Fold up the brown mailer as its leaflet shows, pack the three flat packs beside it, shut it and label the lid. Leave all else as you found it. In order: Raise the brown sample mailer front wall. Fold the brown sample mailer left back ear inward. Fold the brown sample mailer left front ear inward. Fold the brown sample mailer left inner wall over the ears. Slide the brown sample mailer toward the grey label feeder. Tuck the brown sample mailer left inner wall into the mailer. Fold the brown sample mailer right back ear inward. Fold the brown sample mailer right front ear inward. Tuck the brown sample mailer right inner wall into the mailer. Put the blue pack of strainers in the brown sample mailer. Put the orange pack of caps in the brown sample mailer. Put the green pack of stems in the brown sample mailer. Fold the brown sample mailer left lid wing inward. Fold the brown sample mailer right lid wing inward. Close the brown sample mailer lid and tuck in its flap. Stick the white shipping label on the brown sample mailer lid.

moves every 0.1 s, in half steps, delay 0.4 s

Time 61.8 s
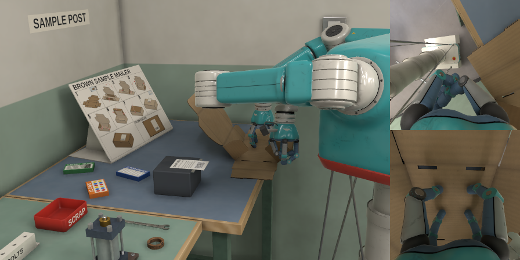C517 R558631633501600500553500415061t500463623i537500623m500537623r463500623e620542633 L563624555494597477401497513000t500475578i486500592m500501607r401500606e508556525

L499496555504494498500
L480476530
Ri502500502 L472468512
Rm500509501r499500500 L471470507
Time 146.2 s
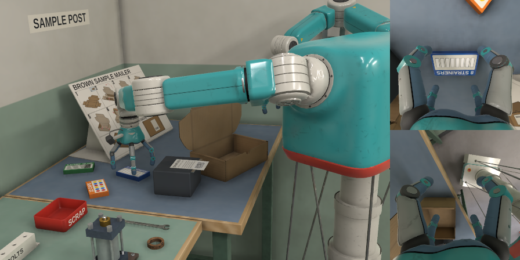C517 R571596616500600500504500400101t500443623i558500623m500557623r443500623e628517653 L446626577500600500401500484103t500558624i559500623m500442623r441500624e472556511

L501498498t500497500i495500500m500505500r504500500
Lt500497500i495500500m500505500r504500500
Lt500496500i495500500m500505500r504500500
Lt500496500i495500500m500505500r504500500
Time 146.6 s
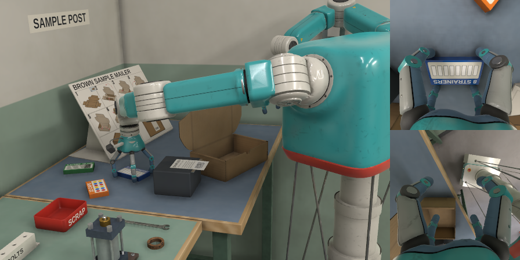C517 R571596616500600500504500400101t500443623i558500623m500557623r443500623e628517653 L446632577500600500401500484096t500556624i554500623m500447623r445500623e472558512

Li495500500m500505500r504500500
Lt500497500i495500500m500505500r504500500
Lt500497500i499500500m500501500r505500500
Lt500497500r505500500
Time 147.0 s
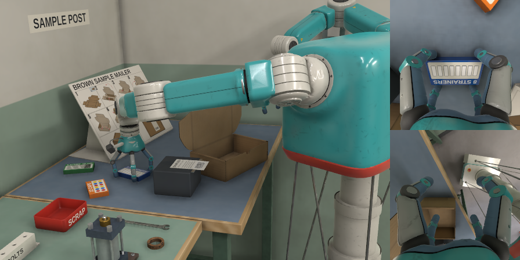C517 R571596616500600500504500400101t500443623i558500623m500557623r443500623e628517653 L446632577500600500401500484087t500553624i550500623m500452623r449500623e472558512

L501488498t500496500r505500500
L501440498t500501500r505500500
L505390496t500497500i493500500m500507500r505500500
L519378476500502500500t500492499i485500499m500514498r512500498
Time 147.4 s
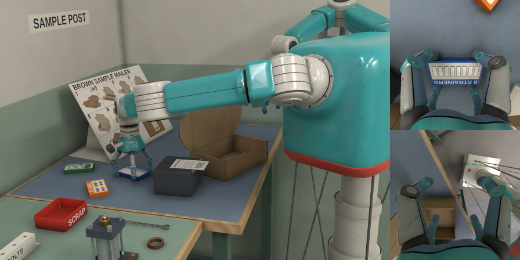C517 R571596616500600500504500400101t500443623i558500623m500557623r443500623e628517653 L446631577500600500401500484081t500549624i548500623m500454623r453500623e472558512

L538398451500504500500t500487498i480500497m500519497r517500497
L563436426500506500500r517500497
L588470415498506499500
L604488411498506499500
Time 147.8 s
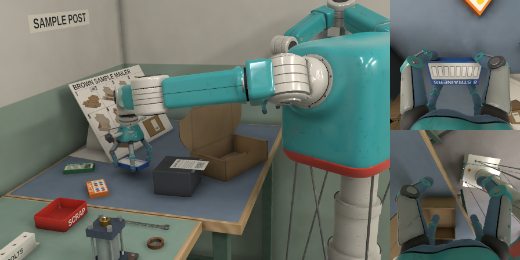C517 R571597616500600500504500400101t500443623i557500623m500557623r443500623e628517653 L446623577500600500401500484081t500548624i548500623m500454623r455500623e471552510

L612492422500506500500e508472418
L620494449501506498500e507478458
L627494481499504497500
L624498524498504499500
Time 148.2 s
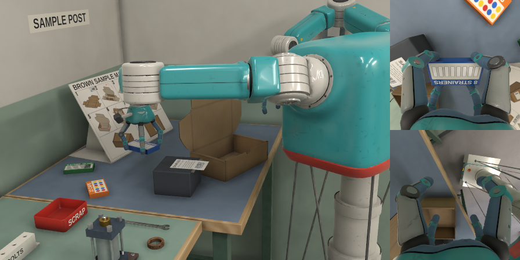C517 R571596615500600500504500400101t500443623i558500623m500557623r443500623e628517653 L459605563499600500401499488076t500546623i545500623m500457623r457500623e469542491

L614500564498504499500
L604500588499504497500
L595500599e513522637
L592500599
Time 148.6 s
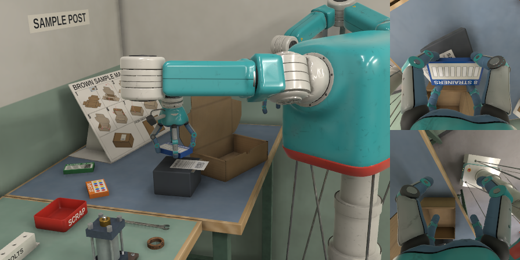C517 R571596615500600500504500400101t500443623i557500623m500557623r443500623e628517653 L485604551500600500400500491076t500546623i545500623m500457623r457500623e470538481

L591500601500502500500
L590502603
L585512599501502498500
L562540576
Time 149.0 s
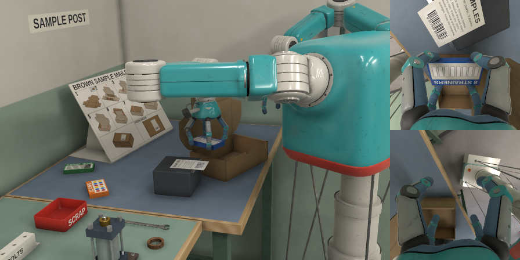C517 R571597616500600500504500400101t500443623i558500623m500557623r443500623e628517653 L508605569500600500400500494076t500546623i545500623m500457623r457500623e470544507

L534568545
L514586519
L504588505
L501570498
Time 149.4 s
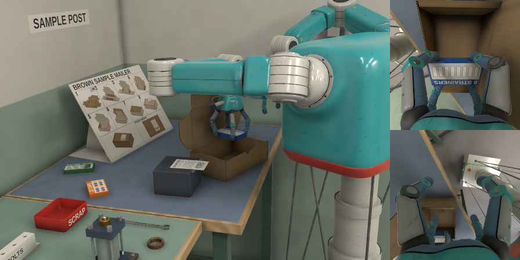C517 R571596616500600500504500400101t500443623i558500623m500557623r443500623e628517653 L527606591500600499400500495076t500546623i545500623m500457623r457500623e481548535

L501550498
L499524497
L501506498
hold
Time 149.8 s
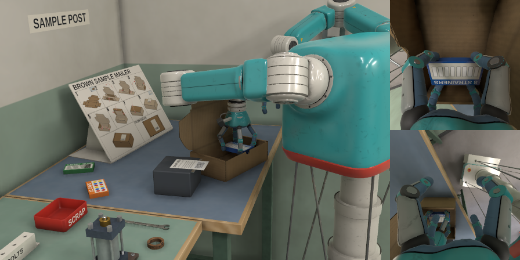C517 R571596616500600500504500400101t500443623i558500623m500557623r443500623e628517653 L531621597501600499400501495076t500546623i545500623m500457623r457500623e487558541

hold
L501498498t500492499i487500498m501513498r512500498
L501500498t500497500i495500500m500504500r504500500
L501498498t500501500i501500500m500499500r499500500
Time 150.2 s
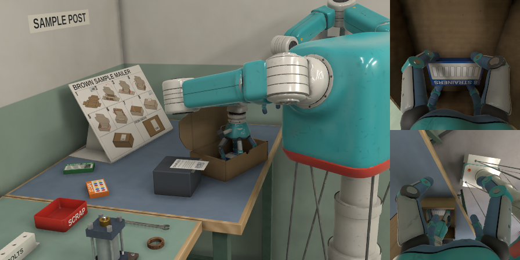C517 R571596616500600500504500400101t500443623i558500623m500557623r443500623e628517653 L531631597501600500400501496076t500546623i545500623m500457623r457500623e488563541

Lt500502500i502500500m500498500r498500500
L501496498t500503500i503500500m500497500r497500500
Lt500504500i504500500m500496500r496500500
L500494500t500512500i512500500m500486500r486500500
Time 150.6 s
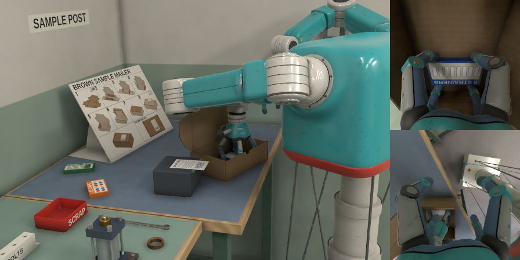C517 R571596616500600500504500400101t500443623i557500623m500557623r443500623e628517653 L531631597501600500400501496076t500546623i545500623m500456623r457500623e488563541

L501484498t500515500i515500500m500483500r483500500
L502438497t500510500i511500500m500487500r487500500
L500390493502502501500m500494500
L486384471i501500500m500499500
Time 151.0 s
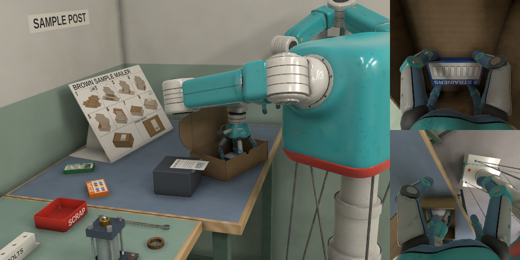C517 R571597616500600500504500400101t500443623i558500623m500557623r443500623e628517653 L531631597501600500400501496083t500549623i549500623m500453623r453500623e488563541

L466404443
L441440416
L424470399497502501500
L417488395497506501500e449474376
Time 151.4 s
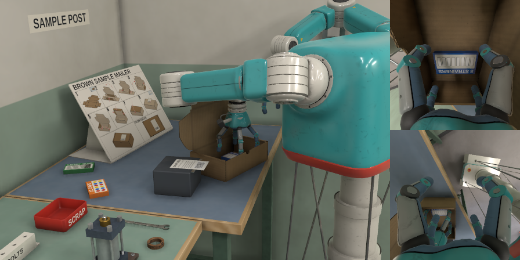C517 R571597616500600500504500400101t500443623i557500623m500557623r443500623e628517653 L531622597501600500400501496111t500562623i561500623m500438623r439500623e486556540

L413492394500508500500
L410496397500512500500
L404496403500514500500
L396498414499514502500
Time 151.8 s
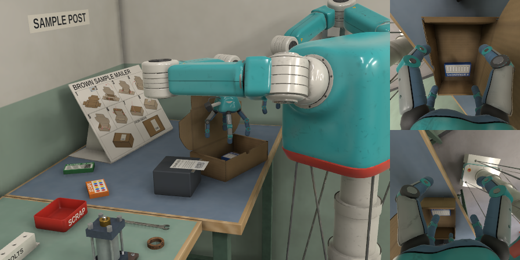C517 R571597616500600500504500400101t500443623i558500623m500557623r443500623e628517653 L519604580500600500400500497111t500562623i562500623m500438623r438500623e475547523

L388500430499516502500
L377500452500520500500
L370500474500522500500e508486467
L367502496499522502500
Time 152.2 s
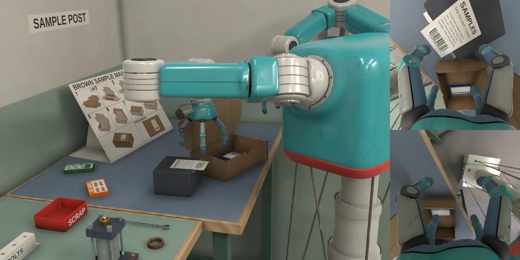C517 R571596615500600500504500400101t500443623i558500623m500557623r443500623e628518653 L499604558500600501400500505111t500562623i562500623m500438623r438500623e469541493

L367504511499522502500
L369512514500522500500
L369520514500522500500
L374532511499520502500
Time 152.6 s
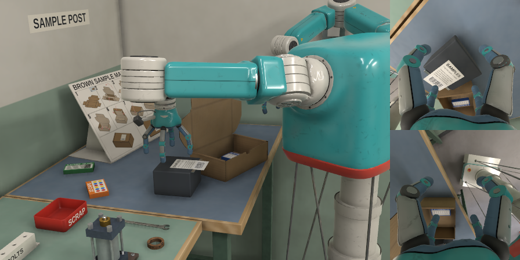C517 R571596615500600500504500400101t500443623i558500623m500557623r443500623e628518653 L477604548501600501401500517111t500562623i562500623m500438623r438500623e471537476

L387542510501516503500
L418556507501510503500
L452568503499506502500
L479548503
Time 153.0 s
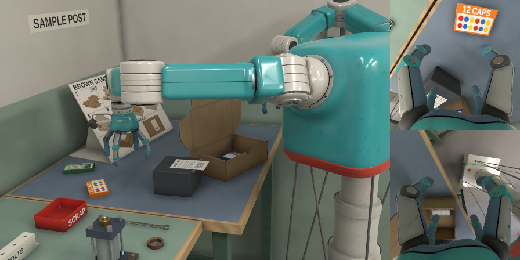C517 R571597615500600500504500400101t500443623i558500623m500557623r443500623e628517653 L443607550501600500406501534111t500562623i562500623m500438623r438500623e469542484

L494516501502502501500
hold
hold
L501518498499502502500t500496500i497500500m500503500r503500500
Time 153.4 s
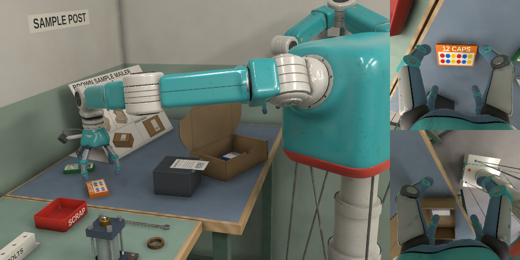C517 R571596616500600500504500400101t500443623i558500623m500557623r443500623e628517653 L425619551501600500409501542111t500562623i562500623m500438623r438500623e469551496

L497538498499504502500t500494500i495500500m500504500r505500500
L498544499i495500500m500504500
L501534498i495500500m500504500r505500500
L501520498i495500500m500504500r505500500
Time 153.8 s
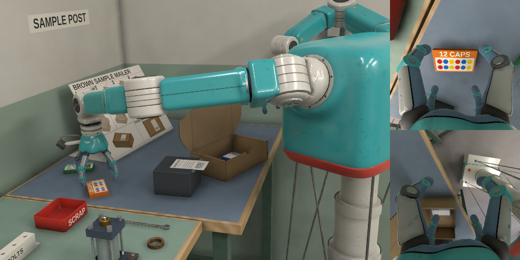C517 R571596615500600500504500400101t500443623i558500623m500557623r443500623e628517653 L424622552500600500410500543111t500562623i562500623m500438623r438500623e469552497

L501506498t500499500i495500500m500504500r505500500
L501500498t500498500i495500500m500505500r505500500
Lt500497500i495500500m500505500r505500500
Lt500497500i495500500m500505500r505500500
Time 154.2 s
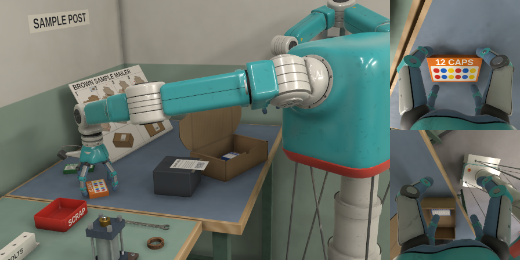C517 R571597616500600500504500400101t500443623i558500623m500557623r443500623e628517653 L423630551500600500410500544101t500556623i557500623m500442623r443500623e470557499

Lt500497500i495500500m500505500r505500500
Lt500497500i495500500m500505500r505500500
Lt500496500i495500500m500505500r505500500
Lt500496500i495500500m500505500r505500500
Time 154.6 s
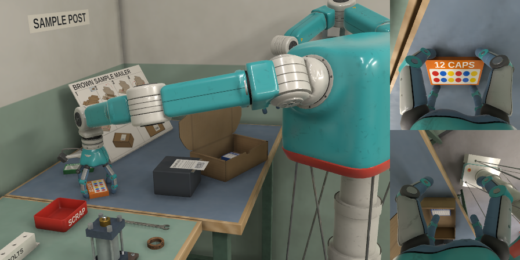C517 R571596616500600500504500400101t500443623i558500623m500557623r443500623e628517653 L423632551500600500410500544095t500554623i551500623m500446623r448500623e470557500

Lt500496500i495500500m500505500r505500500
Li500500501m500501500r501500500
L501488498i495500500m500505500r505500500
L501438498t500494500i488500499m500512499r512500499
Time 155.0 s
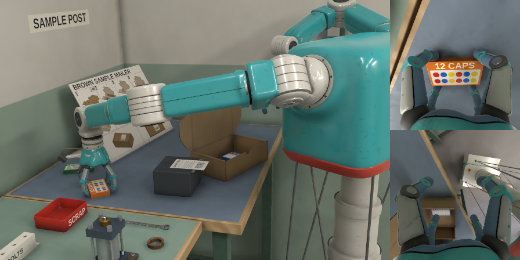C517 R571596616500600500504500400101t500443623i557500623m500557623r443500623e628517653 L423632551500600500410500544088t500551623i547500623m500450623r453500623e470557500

L507386500t500489499i481500497m500519498r518500497
L537376499502496501500t500488499i481500497m500519498r518500497
L574400495500492500500m500517498
L608440491500486500500i482500496
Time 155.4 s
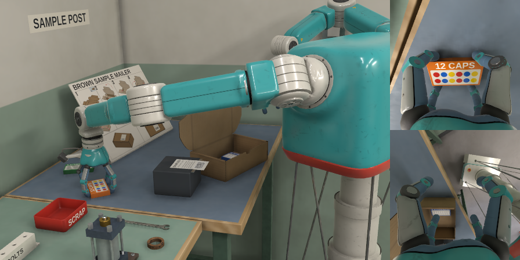C517 R571597616500600500504500400101t500443623i558500623m500557623r443500623e628517653 L423631551500600500410500544083t500548623i546500624m500452623r455500623e470557500

L630472490501482498500
L642488488501478498500
L644492485499476497500
L644494487499476497500e506482477
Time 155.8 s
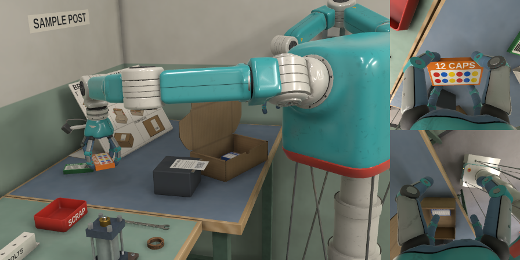C517 R571596616500600500504500400101t500443623i558500623m500557623r443500623e628517653 L431608551499600500409499542079t500547623i543500623m500455623r458500623e469544490

L644496499501476498500e501490498
L641498521500478500500e493504532
L634500546498480499500
L623500572499482497500
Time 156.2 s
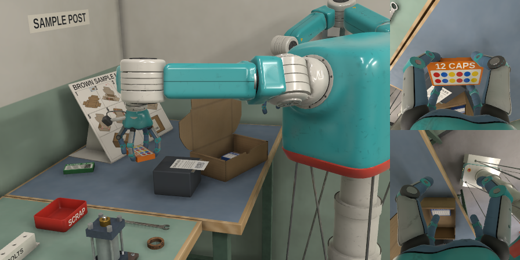C517 R571596615500600500504500400101t500443623i558500623m500557623r443500623e628517653 L460604548499600500404499527079t500547623i543500623m500455623r458500623e471539477

L612498588501486498500
L603500597501488498500
L597500606501488498500
L595502606500490500500
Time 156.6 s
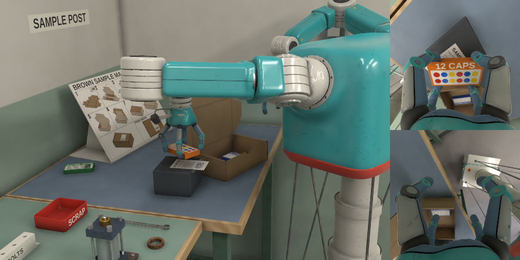C517 R571597615500600500504500400101t500443623i558500623m500557623r443500623e628518653 L490604552499600500401499511079t500547623i543500623m500455623r458500623e469539484

L593506605500490500500e553514631
L581522597
L566542584501496498500
L538570550
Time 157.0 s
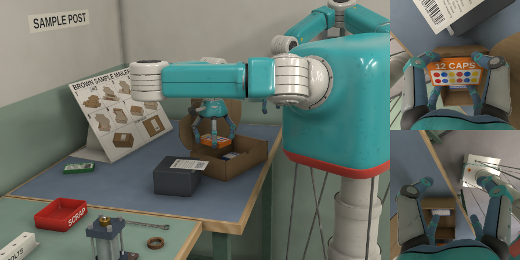C517 R571596616500600500504500400101t500443623i558500623m500557623r443500623e628518653 L513605573500600500400500501079t500547623i543500623m500455623r458500623e472546514

L512584518
L501576498
L501554496502500501500
L501528498
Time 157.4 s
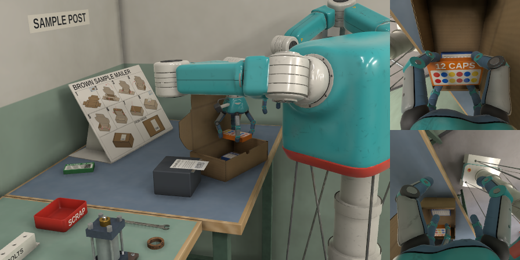C517 R571597616500600500504500400101t500443623i558500623m500557623r443500623e628517653 L530610595500600499400500496079t500547623i543500623m500455623r458500623e484551539

hold
hold
L500502500t500493499i487500498m501513498r512500498
Lt500498500i496500500m500504500r504500500
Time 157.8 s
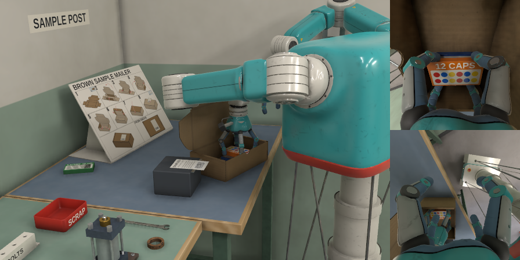C517 R571597615500600500504500400101t500443623i558500623m500557623r443500623e628517653 L532625597500600500400500496079t500547623i543500623m500455623r458500623e488560541

Lt500501500i501500500m500499500r499500500
L499500497t500502500i502500500m500498500r498500500
L499498497t500503500i503500500m500497500r497500500
Lt500504500i504500500m500496500r496500500
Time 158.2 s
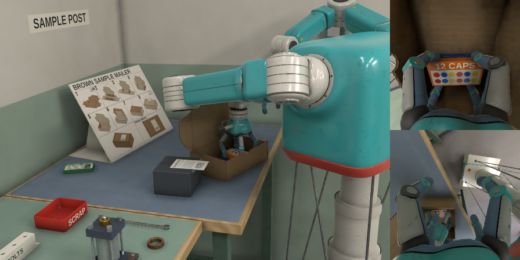C517 R571596615500600500504500400101t500443623i558500623m500557623r443500623e628517653 L532627597500600500400500496079t500547623i543500623m500455623r458500623e488561541

L501496498t500512500i515500500m500488500r485500500
L501484498t500510500m500488500r485500500
L499432497t500506500i510500500m500492500r489500500
L492384487i503500500r496500500
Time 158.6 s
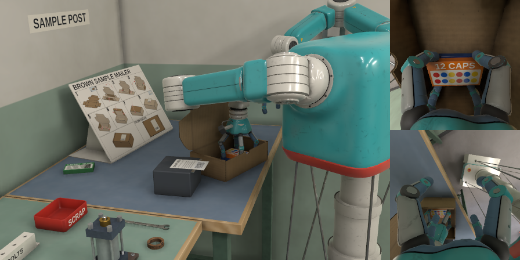C517 R571597616500600500504500400101t500443623i558500623m500557623r443500623e628517653 L532627597500600500400500496084t500549623i546500623m500452623r455500623e488561541

L466392450500502500500
L439428412r501500500
L419460391500504500500r501500500
L411480386500508500500
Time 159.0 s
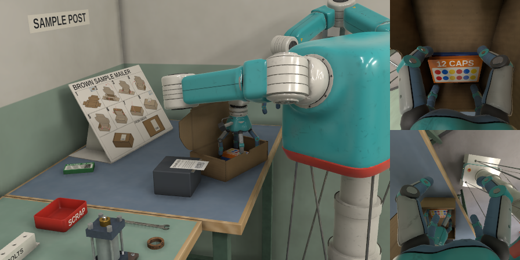C517 R571597616500600500504500400101t500443623i558500623m500557623r443500623e628517653 L532622597500600500400500496105t500559623i559500623m500441623r441500623e487558541

L409492389498514499500e458472360
L404496393498520499500
L395498399499522502500
L387498410499524502500
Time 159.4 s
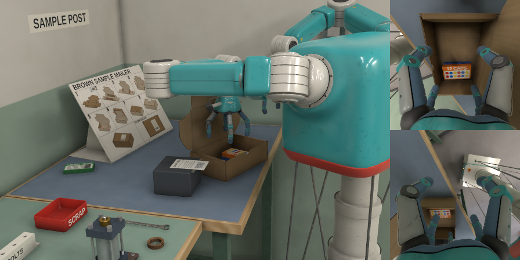C517 R571596616500600500504500400101t500443623i557500623m500557623r443500623e628517653 L522605584500600501400500497105t500559623i559500623m500441623r441500623e475547524

L376498440500530500500
L366500473500534500500
L361502512499534502500
L364502540499534502500e492512543
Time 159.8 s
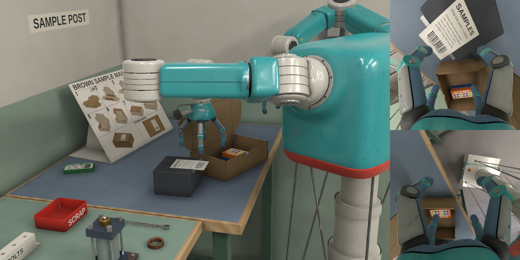C517 R571596616500600500504500400101t500443623i558500623m500557623r443500623e628518653 L498604558500600500401500511105t500559623i559500623m500441623r441500623e469541492

L368504558500534500500e490520571
L374504564502534501500e493520588
L389504560501530503500e499524594
L405500554501526503500
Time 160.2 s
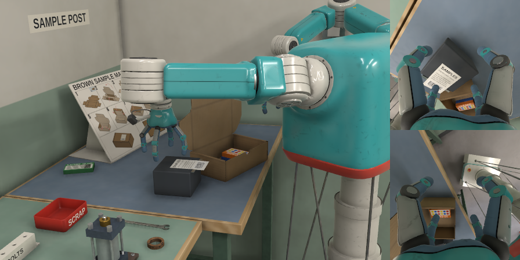C517 R571596615500600500504500400101t500443623i558500623m500557623r443500623e628518653 L470605552500600500406500533105t500559623i559500623m500441623r441500623e470539480

L423500545499522502500
L458498527
L488498511501504503500
hold
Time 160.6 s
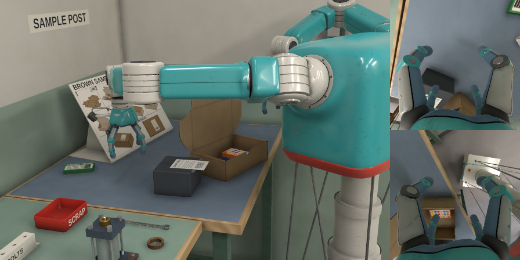C517 R571597616500600500504500400101t500443623i558500623m500557623r443500623e628517653 L442606564501600500416501554105t500559623i559500623m500441623r441500623e469544497

hold
hold
hold
hold
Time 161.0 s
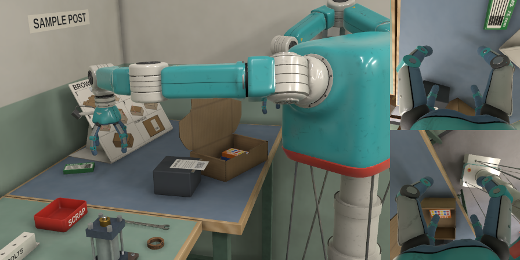C517 R571597616500600500504500400101t500443623i558500623m500557623r443500623e628517653 L431606570500600500422500562105t500559623i559500623m500441623r441500623e471546509

L503496499
hold
hold
hold
